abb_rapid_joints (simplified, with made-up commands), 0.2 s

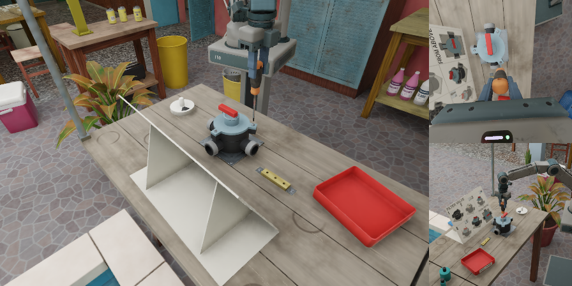R joints -38 42 -10 62 7 76 133, 592 338 276, -1 0 -100, -97 25 1, 30. Torso joints 593. Camera 1201 613 581, -63 -44 -65, -55 83 -3
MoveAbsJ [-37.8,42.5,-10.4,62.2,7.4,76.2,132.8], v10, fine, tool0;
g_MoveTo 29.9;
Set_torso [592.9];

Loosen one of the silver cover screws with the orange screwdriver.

MoveAbsJ [-38.3,42.8,-11.1,63.2,7.8,75.1,138.1], v50, fine, tool0;
g_MoveTo 20.2;
